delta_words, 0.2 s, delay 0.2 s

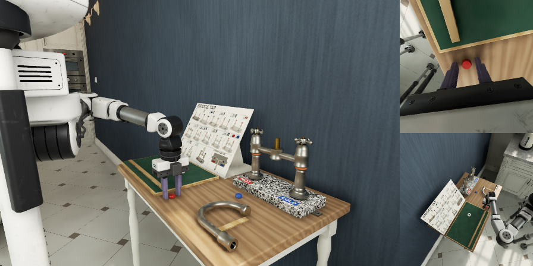R -97 355 735, -1 100 0, 83 1 56, 36. Base. Camera 372, 0 20 98, 100 1 0

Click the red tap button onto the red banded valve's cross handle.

R down 4 close 36 B500500500
